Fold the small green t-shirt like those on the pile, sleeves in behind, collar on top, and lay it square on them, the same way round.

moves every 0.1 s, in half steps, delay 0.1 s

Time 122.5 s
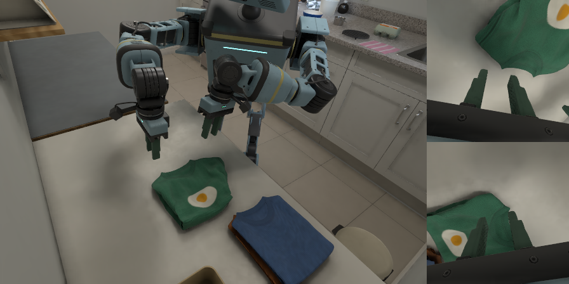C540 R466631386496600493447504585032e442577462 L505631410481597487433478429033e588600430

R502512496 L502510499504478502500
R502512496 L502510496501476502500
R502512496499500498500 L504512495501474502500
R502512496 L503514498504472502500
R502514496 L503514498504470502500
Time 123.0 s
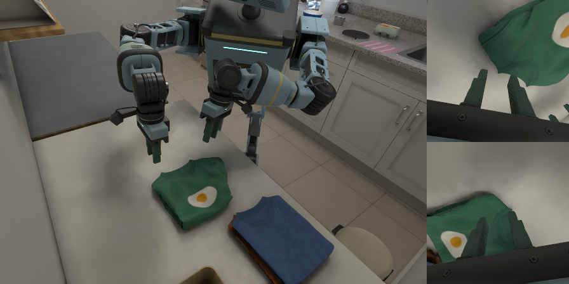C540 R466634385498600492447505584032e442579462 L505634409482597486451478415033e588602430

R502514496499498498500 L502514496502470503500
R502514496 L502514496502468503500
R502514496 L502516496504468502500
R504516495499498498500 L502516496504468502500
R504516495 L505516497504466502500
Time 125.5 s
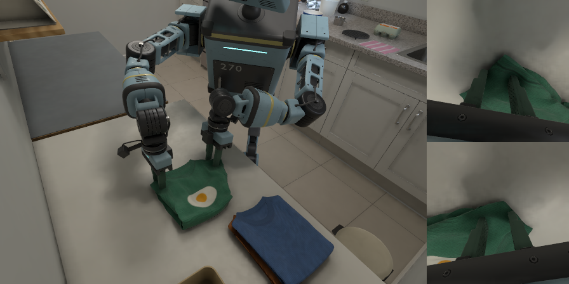C540 R470657380503599490444510582032e445592459 L509656405492598481556489418033e587617434

L500502500500500500497
L500502500500500500496
L500502500500500500510
L500500500501500502503
hold
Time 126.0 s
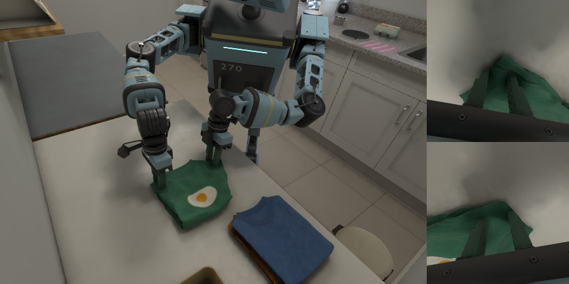C540 R470657380503599489444511582032e445592459 L508657406492598481556489418038e587618434

hold
hold
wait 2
R498506501500500500497 L499504498500500500497
L499506498
L500506500
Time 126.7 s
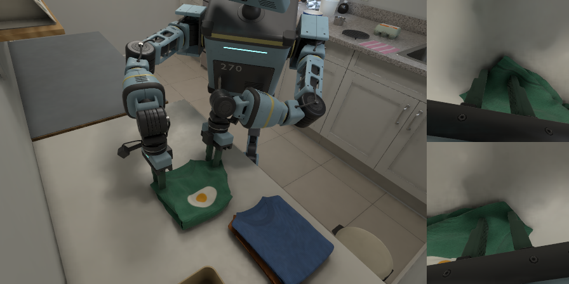C540 R470657380503599489444511582029e445592460 L509657405491598481556490418029e587618435

R500506500503500501497 L500504500502500499497
hold
R498506501501500502497 L500502500500500500497
hold
R499506503503500501497 L500502500500500500497
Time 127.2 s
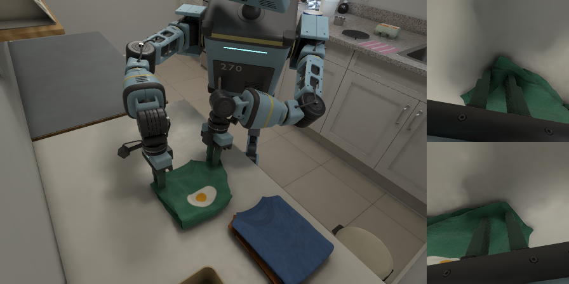C540 R470657380503599489444511582024e445592459 L509657405491598481556489418024e587618435

hold
R498506501502500499497 L499502498500500500497
hold
R498506504501500502497 L500502500500500500497
hold
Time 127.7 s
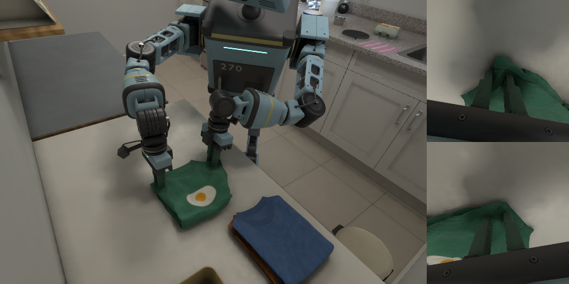C540 R470657380503599489444511582017e445592460 L509657405491598481556489418016e587618435

R498506501503500501497 L500504500502500499497
R498506501
R498506501501500502497 L499502498500500500497
hold
R497506502502500499497 L500504500501500502497
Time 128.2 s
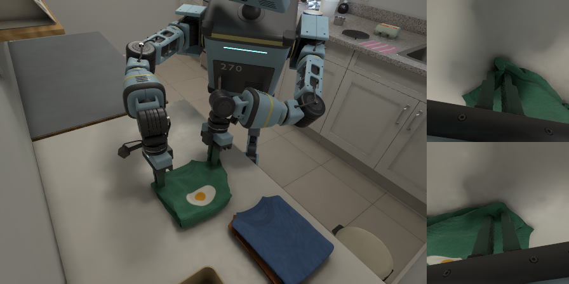C540 R470657380503599489444511582013e445592459 L509657405492598481556489418012e587618435

R497506502502500499500
R498508501501500502497
R498506501
hold
hold
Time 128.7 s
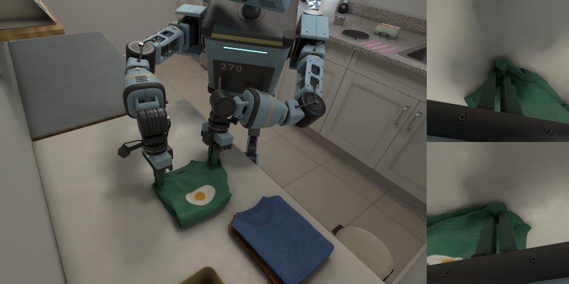C540 R470657380503599489444511582006e445592459 L509657405491598481556490418009e587618435

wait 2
R500492500499500498497 L497488499499500498497
R499476498 L497472499498500497504
R500462496498500497500 L497460499496500498504
R501452495495500496500 L499454498495500496500
R502448492490502494500 L501450495491500493500
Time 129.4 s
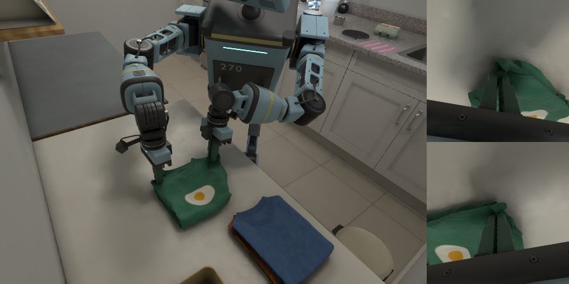C540 R470649379505599487444514582002e443589460 L508649405493598479556486418006e585613433

R500446488486504492500 L501446490488502491500
R499442487485504490500 L501442486485504490500
R498438485485504490500 L502438480484504489500e492438491
R498436485484504489500 L505438476484504489500e495430491
R498436485484504489500 L505436474482504490500e494426494
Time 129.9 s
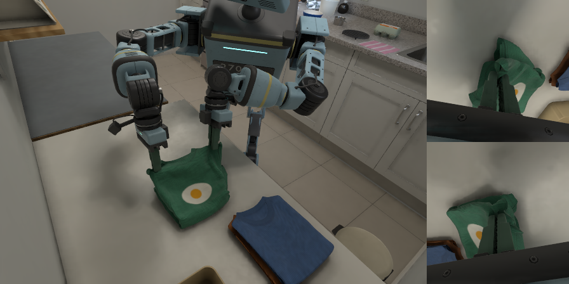C540 R470635376512596474448528581002e438584463 L509635401501594467552471419006e583603432

R498434485482504490500 L504434475482504490500e492434498
R498436485482504490500 L503434477484506489500e489444502
R498436485484504489500 L501436478484506489500e491436505
R497436483484504489500 L501436478482504490500e492440507
R496440486483504491500 L500440481483504491500e491452508
